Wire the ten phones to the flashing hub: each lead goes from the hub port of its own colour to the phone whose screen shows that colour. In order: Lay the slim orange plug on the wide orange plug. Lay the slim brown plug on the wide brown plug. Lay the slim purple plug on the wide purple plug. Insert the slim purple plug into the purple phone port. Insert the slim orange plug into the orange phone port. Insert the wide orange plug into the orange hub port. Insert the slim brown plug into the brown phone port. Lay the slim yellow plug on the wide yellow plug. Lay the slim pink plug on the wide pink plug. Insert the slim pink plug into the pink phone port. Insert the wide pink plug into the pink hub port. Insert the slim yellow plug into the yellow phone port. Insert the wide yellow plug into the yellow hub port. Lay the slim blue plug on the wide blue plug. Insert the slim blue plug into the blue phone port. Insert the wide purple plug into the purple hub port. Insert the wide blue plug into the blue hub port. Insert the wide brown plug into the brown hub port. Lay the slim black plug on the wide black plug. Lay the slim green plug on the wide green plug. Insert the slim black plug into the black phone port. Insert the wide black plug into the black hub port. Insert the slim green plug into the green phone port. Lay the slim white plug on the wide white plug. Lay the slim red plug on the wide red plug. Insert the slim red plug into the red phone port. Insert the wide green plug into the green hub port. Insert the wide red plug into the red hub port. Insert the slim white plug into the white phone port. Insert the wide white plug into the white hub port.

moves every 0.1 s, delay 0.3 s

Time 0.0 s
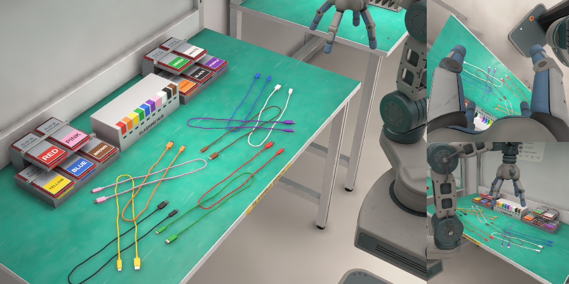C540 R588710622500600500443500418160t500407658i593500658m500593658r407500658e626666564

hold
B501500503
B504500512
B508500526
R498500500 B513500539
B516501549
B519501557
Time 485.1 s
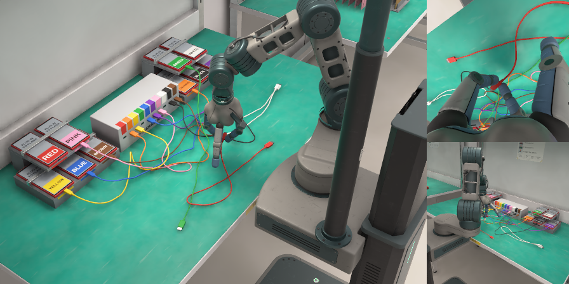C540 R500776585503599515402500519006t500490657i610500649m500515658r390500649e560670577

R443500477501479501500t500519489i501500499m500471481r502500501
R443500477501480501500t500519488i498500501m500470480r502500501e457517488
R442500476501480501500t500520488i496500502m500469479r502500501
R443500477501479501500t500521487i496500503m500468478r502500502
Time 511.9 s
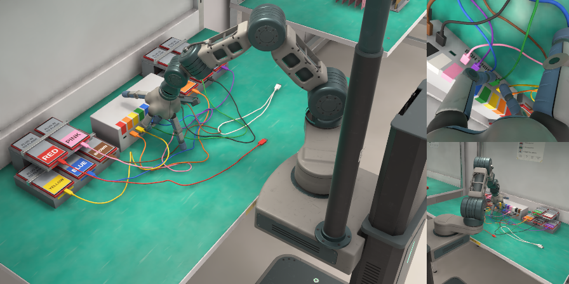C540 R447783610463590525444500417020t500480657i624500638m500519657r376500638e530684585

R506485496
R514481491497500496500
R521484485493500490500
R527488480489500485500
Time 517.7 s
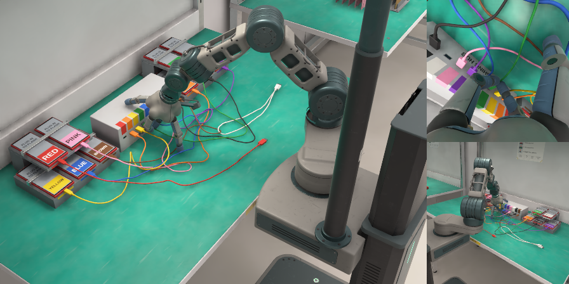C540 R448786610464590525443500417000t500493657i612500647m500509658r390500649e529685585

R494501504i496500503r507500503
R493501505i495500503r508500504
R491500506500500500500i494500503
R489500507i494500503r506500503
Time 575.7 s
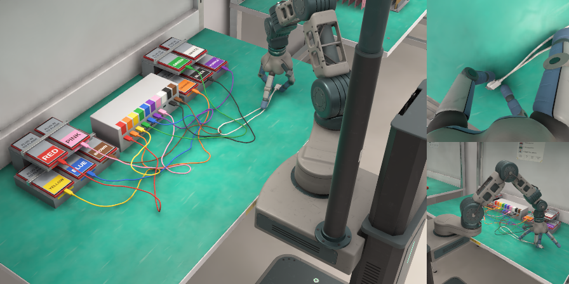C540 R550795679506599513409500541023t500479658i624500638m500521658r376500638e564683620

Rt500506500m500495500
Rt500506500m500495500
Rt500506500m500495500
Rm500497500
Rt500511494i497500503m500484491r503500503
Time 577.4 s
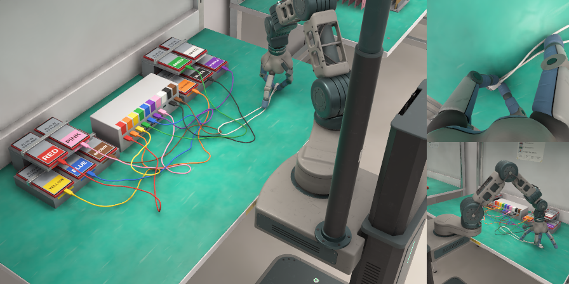C540 R550794680506599513408500540005t500489656i613500647m500513657r393500651e565683619

R454483509501460500500i492500504e489505501
R454485510501459501500
R454485510501459501500i494500503
R453485510502459501500
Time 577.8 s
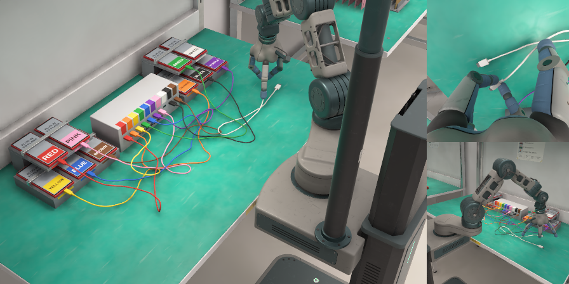C540 R538784682501599515400500504005t500489656i605500652m500513657r401500655e562681616

R454486511502460501500
R457489513501466501500
R460495514500475501500
R466501515500486501500
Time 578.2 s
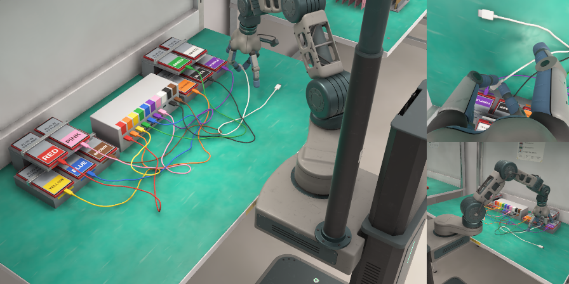C540 R517777686491599514416500446005t500489656i598500655m500513657r402500656e556684619

R475504515501495501500
R484504511
R491503506
R496501503
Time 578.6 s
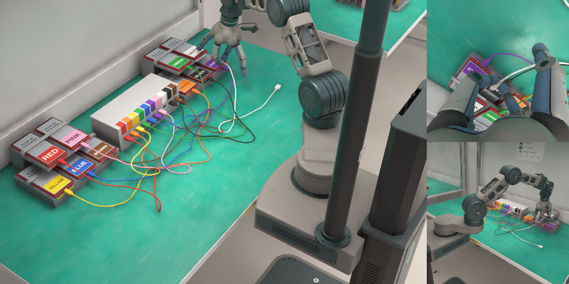C540 R502775690486598510442500419005t500489656i597500656m500513657r402500656e546692626

R498500502
hold
hold
hold
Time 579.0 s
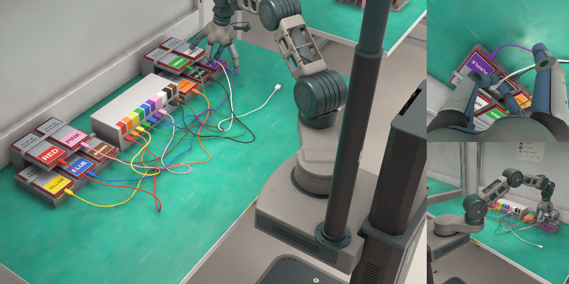C540 R495776694485598510443500418005t500489656i597500656m500513657r402500656e542695628

R492501507499500501500t500529479m500457464
R485501513498500501500t500530478m500456461
R485502512t500530477m500455460
R491501507
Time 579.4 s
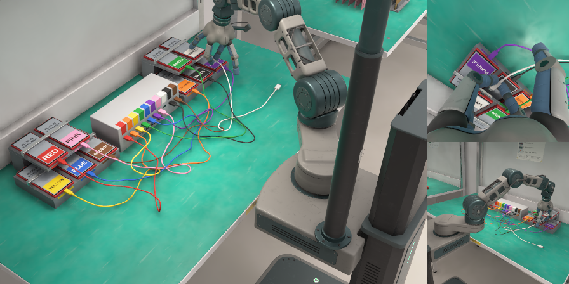C540 R495776695485598510443500418005t500490656i597500656m500513657r402500656e542696628

R496499504
R496499503500499501500
R496500502
R497499501500500500500
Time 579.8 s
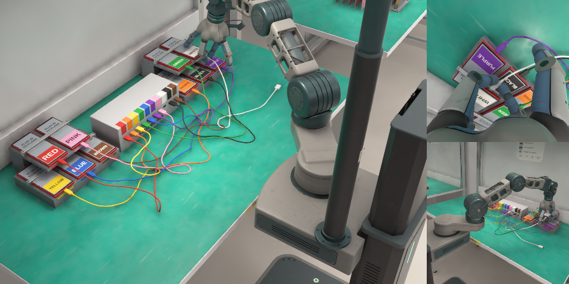C540 R490777699484598509443498418004t500490656i597500656m500513657r402500656e537702633

hold
R498500501
hold
hold
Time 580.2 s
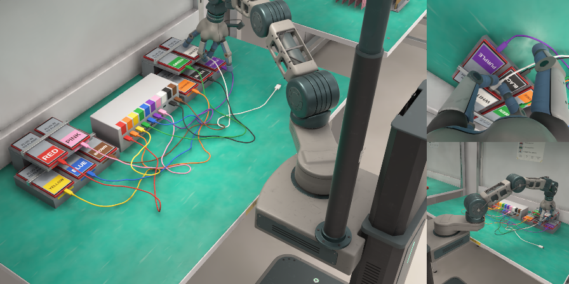C540 R489777699484598508444497418004t500490656i597500656m500513657r402500656e537704634

R496498502
R495497503
R495498503
hold
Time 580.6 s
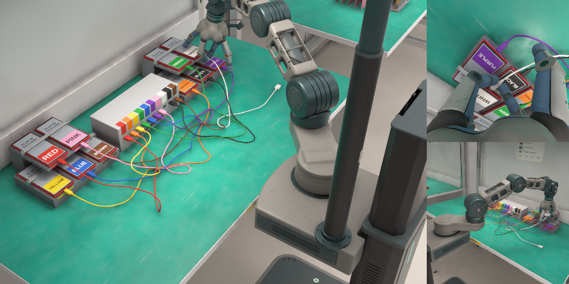C540 R489777699484598508443497418004t500490656i597500656m500513657r402500656e537704634

hold
hold
R495499504
R493499505
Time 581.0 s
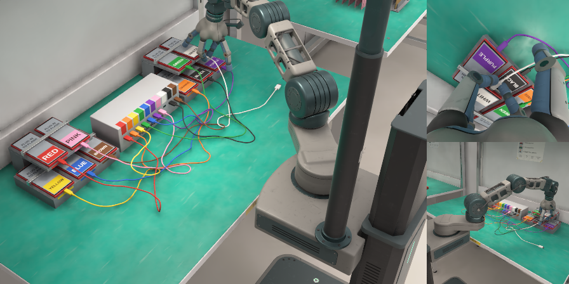C540 R489776699484599507444497418004t500490656i597500656m500513657r402500656e536705634

R492498506
R491498506
hold
hold
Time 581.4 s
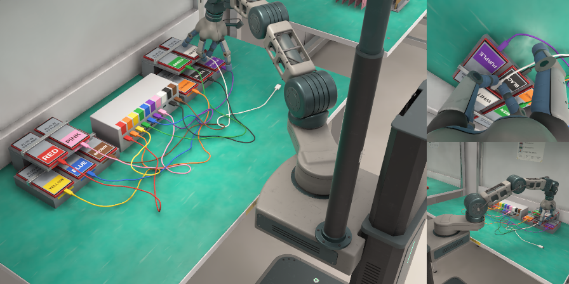C540 R488776700485599507444497417004t500490656i597500656m500514657r402500656e535706634

R495499504t500523484m500463472
R496499503t500508496m500486493
R497499502t500499500m500501500
R498499501t500497500m500503500
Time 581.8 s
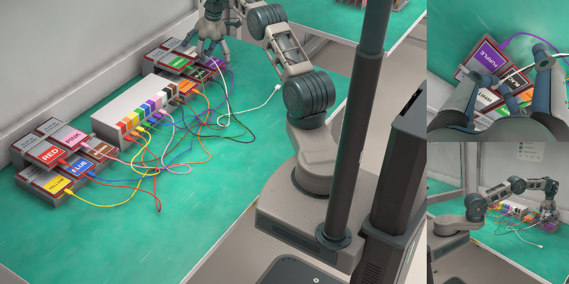C540 R488776700485599507444497417004t500490656i597500656m500514657r402500656e534707635

R499500500m500502499
R502500498
R508499494t500499500
R513497491t500494500i505500498m500505500r495500498
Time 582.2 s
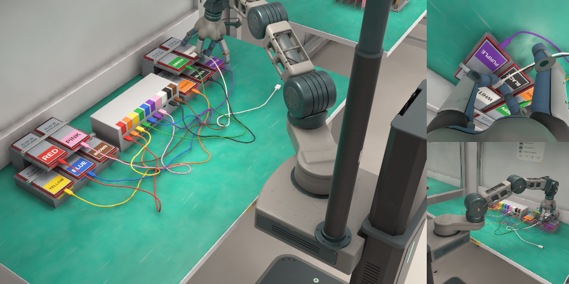C540 R487776701484598508444497417010t500488656i597500656m500517658r402500656e535706634

R519490487t500491501i516500491r485500491
R521485485t500493501i518500489r481500488e523478487
R518483487i516500489r484500489
R513485491i512500491r489500491
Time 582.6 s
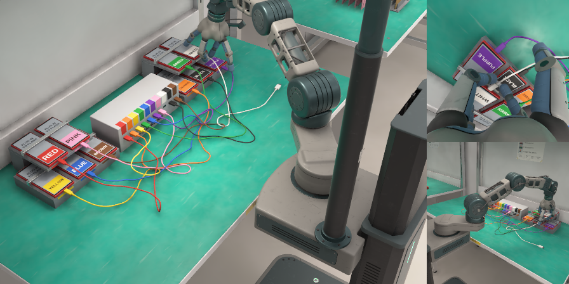C540 R491775698484598508444498417017t500483656i600500655m500520657r399500655e538702632

R505492495i508500493r493500494
Ri506500495r495500495
hold
Rr498500498
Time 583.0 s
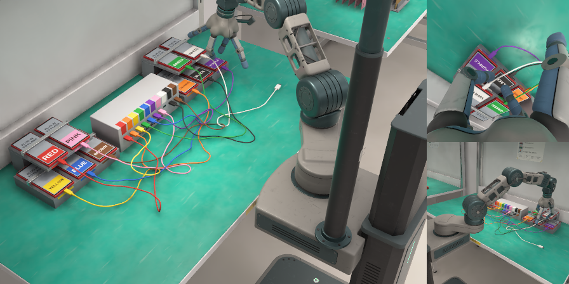C540 R498769693484598509443498418025t500478657i619500642m500522657r380500642e546694628

R502500500500501500500t500505500m500495500
R511501499500508500500t500509500
R522503498500516500500t500504500m500495500
R534505497500525500500t500504500m500495500
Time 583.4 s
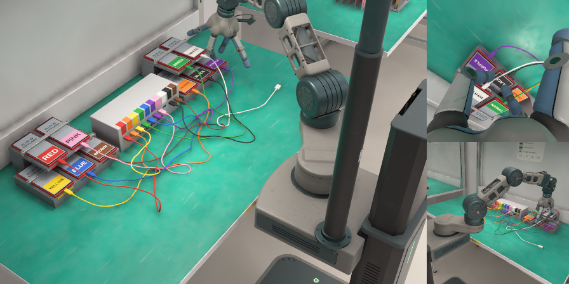C540 R498768693484598508443498418025t500478657i624500638m500522657r377500639e546693627

R544507497501532500500m500495500
R550508497501537499500t500507496i498500502m500489494r502500502
R552508496500539499500t500501500i501500500m500498499r499500500
R552508496500539499500t500508496i497500503m500487493r503500503
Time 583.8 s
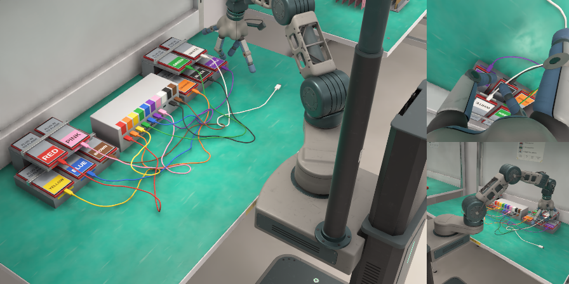C540 R509770693487598512423498437011t500485657i624500638m500516658r376500638e551689624

R552508496500538499500t500515492i494500505m500478486r505500504
R552508496500538499500t500518488i493500506m500473480r507500506
R550508496499537499500t500496502i502500498m500506503r498500498
R542506497499531499500i501500499m500505502r500500499
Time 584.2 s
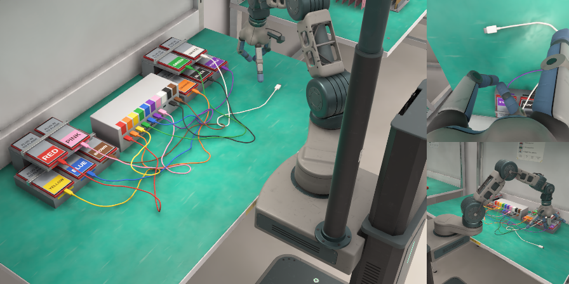C540 R532774691496598518401498489000t500491655i622500640m500507653r378500640e560683619

R531505498500523499500i498500501m500505502r502500501
R519504499500515499500t500501499i495500504m500499499r505500504
R511502500499508499500t500508495i493500505m500488493
R505500500499504499500t500514492i493500505m500480487r505500504
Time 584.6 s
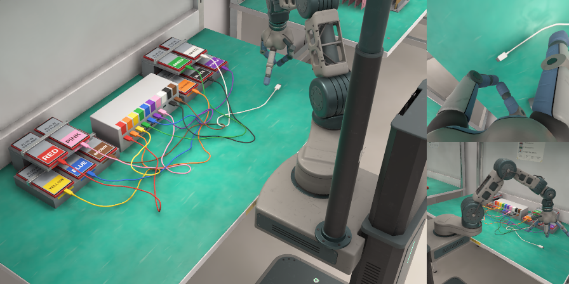C540 R551777690506598517407499537001t500489656i620500642m500509655r380500642e566680617

Rt500514491i493500505m500478485r507500505
R500500499t500508495i493500505m500487491r507500505
Rt500501499i493500504m500496498r507500505
R500500500t500495502i493500504m500505502r507500504
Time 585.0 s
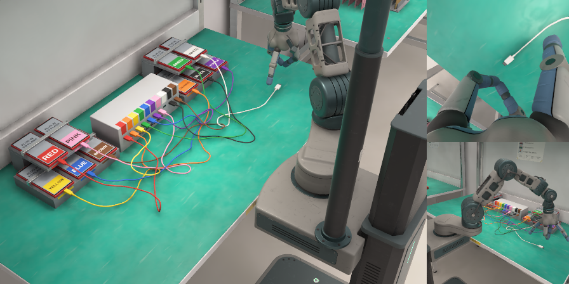C540 R556778690509598516412500548000t500492654i612500647m500506653r386500646e567681618

Rt500495502i493500504m500506503r507500504
Ri498500501r502500501
Rt500507496i504500498m500491494r497500498
Rt500518490m500476483
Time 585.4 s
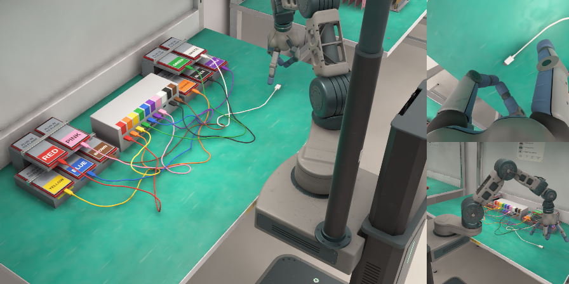C540 R556778690509598516412500548000t500490655i605500652m500507653r393500651e567681618

Rt500524484i501500499m500467473r501500500
Rt500516488i501500499m500475479r499500500
Rt500502497i509500494m500493494r491500495
Rt500487503i514500490m500514503r486500490
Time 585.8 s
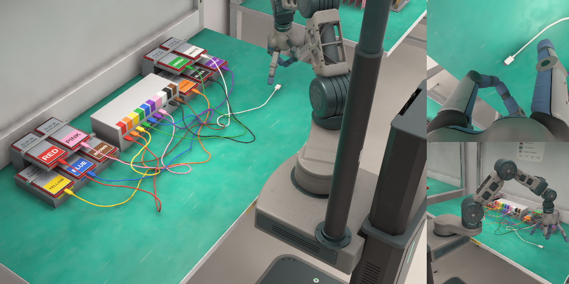C540 R556778690509598516412500548000t500493653i606500652m500505652r394500651e567681618

Rt500482505i514500490m500521506r488500491
Ri510500492r492500494
Rt500493502i507500494r494500495
Rt500499500m500503501r495500496
Rt500501500
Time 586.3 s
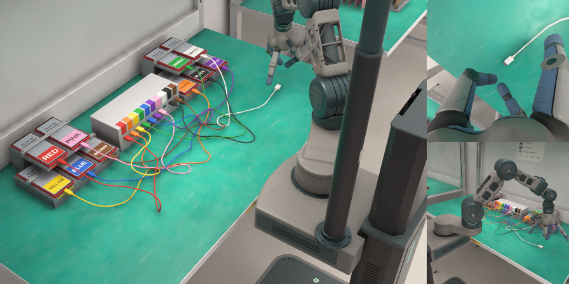C540 R556778690509598516412500548014t500481656i617500644m500515654r382500644e567681618

hold
Rt500502500m500499500
hold
hold
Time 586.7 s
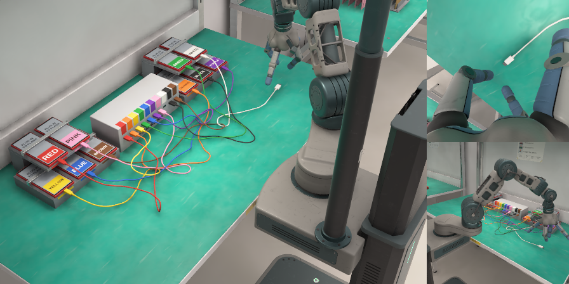C540 R556778690509598516412500548030t500475657i624500638m500524657r376500638e567681618

hold
Rt500507500m500494500
Rt500503500m500498500
Rt500509496i497500503m500486494r502500501
Rt500505500i500500501m500496500r500500499
Rt500503501r499500499
Rt500501502i501500499m500501503
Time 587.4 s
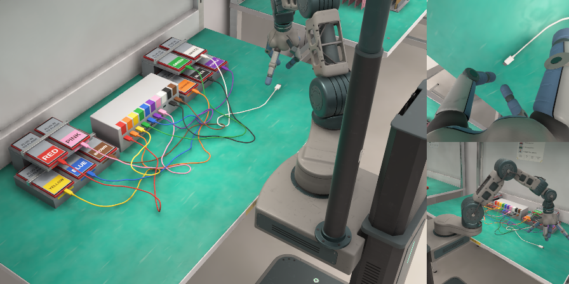C540 R556778690509598516412500548020t500481657i624500638m500520657r376500638e567681618

Rt500502500m500498501
Rt500502499m500498499
Rt500514492i498500502m500480488r505500504
Rt500499500i500500499m500499500r501500501
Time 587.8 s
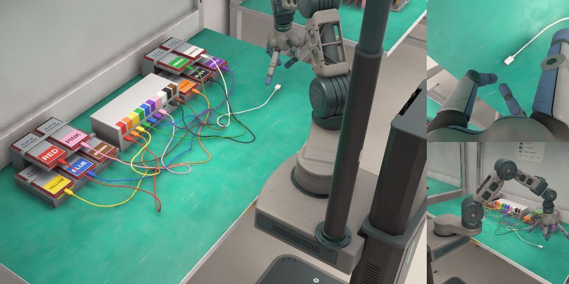C540 R556778690509598516412500548011t500486657i624500638m500516657r375500638e567681618

Rt500506497i499500501m500489495r503500503
Rt500506497i493500506m500490494r507500505
Rt500516490m500478484r507500506
Rt500509495i493500506m500486491r507500505
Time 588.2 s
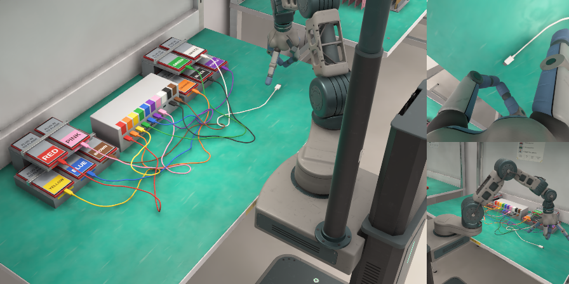C540 R556778690509598516412500548000t500490655i623500639m500509654r378500639e567681618

Rt500502499i493500505m500496498r507500505
Rt500496502i493500505m500505502r507500505
Rt500496502i494500505m500505502r507500505
Rr507500504
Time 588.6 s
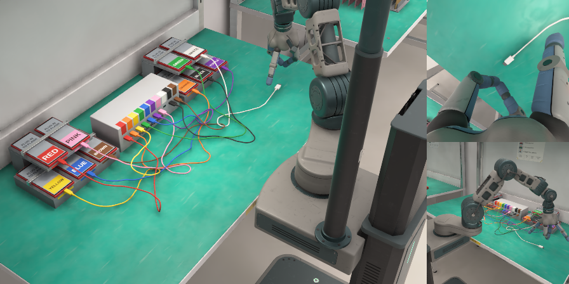C540 R556778690509598516412500548000t500493654i616500645m500506653r385500646e567681618

Rt500505497i500500499m500492496r502500501
Rt500513492i504500497m500481488r501500500
Rt500517489i503500498m500476483r503500502
Rt500511493i498500501m500484488r508500504
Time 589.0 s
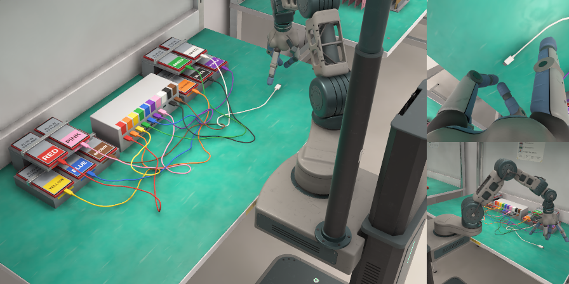C540 R556778690509598516412500548003t500489656i610500650m500511655r393500651e567681618

Rt500505497i493500505m500493495
Rt500501499m500497498r505500503
Rt500496501i501500499m500503500r495500497
Rt500488503i507500495m500512503r485500491
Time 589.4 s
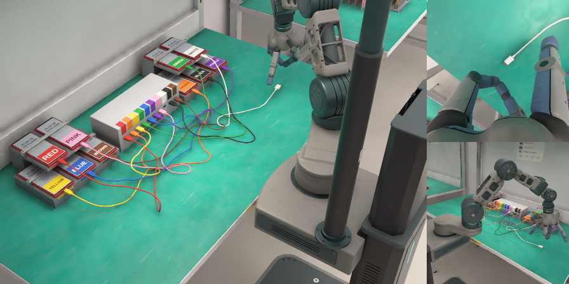C540 R556778690509598516412500548000t500493654i611500649m500506652r398500654e567681618

Rt500484503i515500489m500517504r481500487
Ri511500491m500515504r486500490
Rt500495501m500508502r490500492
Ri506500495
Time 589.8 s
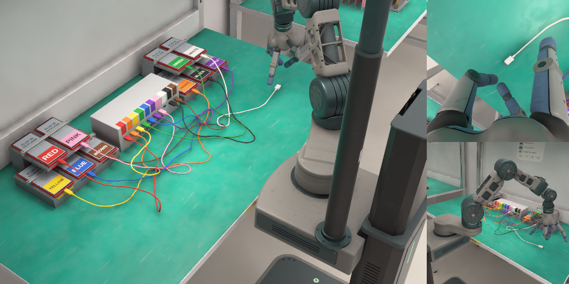C540 R556778690509598516412500548004t500487655i609500650m500510653r395500652e567681618

Rm500500501
Rt500501500r498500499
hold
Rr498500498
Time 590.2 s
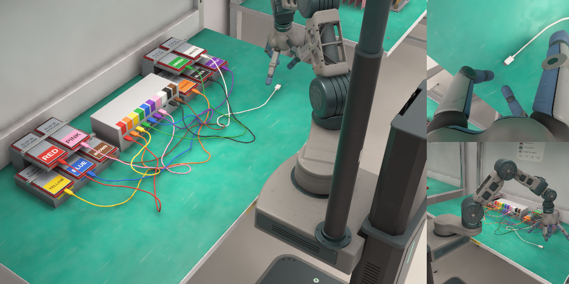C540 R556778690509598516412500548029t500476657i622500640m500524657r379500640e567681618

Rt500501500m500499500
hold
hold
Rt500501500m500498500
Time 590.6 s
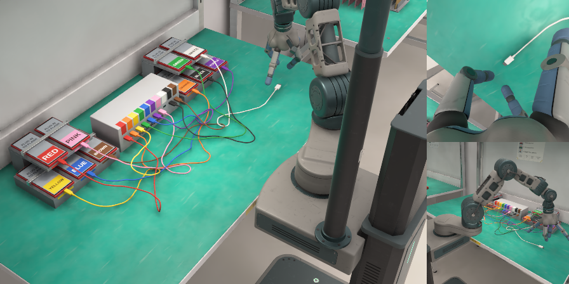C540 R556778690509598516412500548028t500477657i624500638m500523658r377500639e567681618

Rt500510500m500495500
Rt500505500m500495500
Rt500505500m500495500
Rt500503500m500495500
Rt500501500m500499500
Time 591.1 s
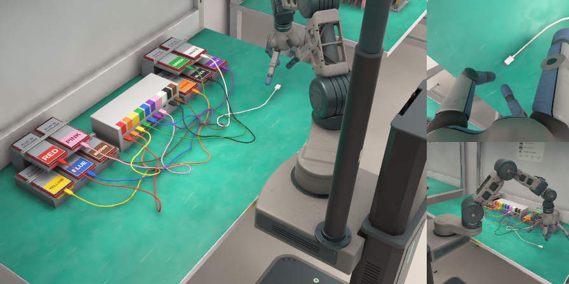C540 R556778690509598516412500548018t500483658i624500638m500520658r376500638e567681618

Rt500509495i498500501m500486493r501500501
Rt500502499i499500500m500497498r499500500
Rt500508496i497500503m500486493r501500501
Rt500513492i496500504m500480487r505500504
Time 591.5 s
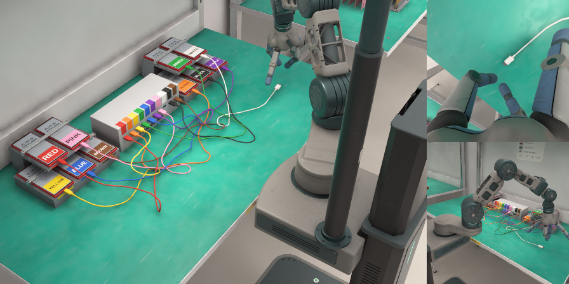C540 R556778690509598516412500548010t500486657i624500638m500515657r376500638e567681618

Rt500517489i493500505m500475482r507500506
Rt500513492i493500505m500482487r507500505
Rt500506497i493500505m500491494r507500505
Rt500499500i493500505m500500499r507500505
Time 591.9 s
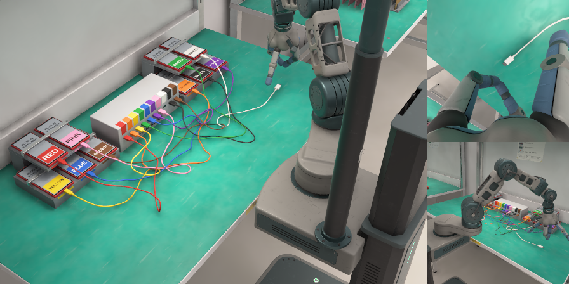C540 R556778690509598516412500548000t500492654i621500641m500506653r378500639e567681618

Rt500495502i493500505m500507502r507500505
Ri493500505m500506502r506500504
Ri494500504r504500503
Rt500509495i499500500m500487493
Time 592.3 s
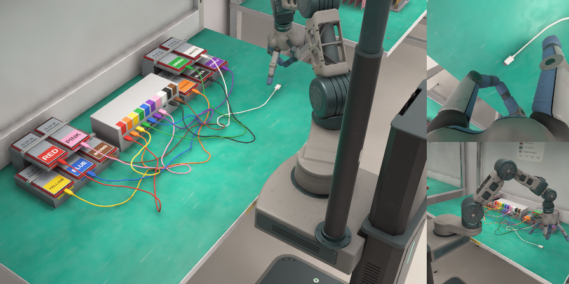C540 R556778690509598516412500548000t500491654i612500648m500507653r387500647e567681618

Rt500520487i501500499m500471479
Rt500525481i498500501m500464469r504500502
Rt500519486i493500504m500472476r508500504
Rt500514490i492500504m500479483
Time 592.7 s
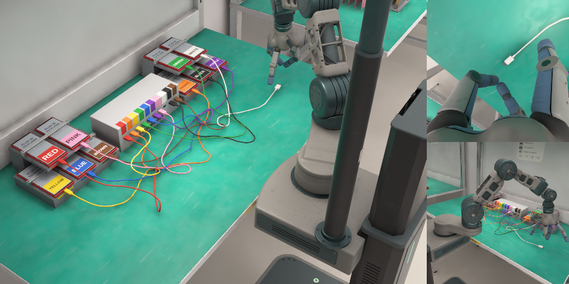C540 R556778690509598516412500548000t500490655i606500652m500509653r392500650e567681618

Rt500508495i492500504m500487490r508500504
Rt500505497m500491493
Rt500498499i505500498m500499497r496500498
Rt500488503i515500491m500512503r485500492
